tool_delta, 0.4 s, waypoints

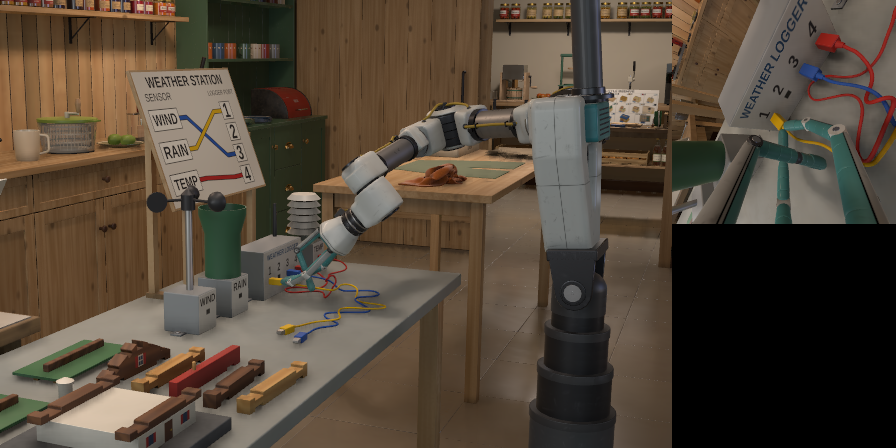R -108 498 2048, -70 65 29, 61 76 -25, 32, tips 0 53 154, 7 2 197, -6 2 197. Base. Camera 1305, 0 18 98, 100 -1 0

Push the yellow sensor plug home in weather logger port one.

R501502499502500500507t500500500i488487494m513487494 B500500500
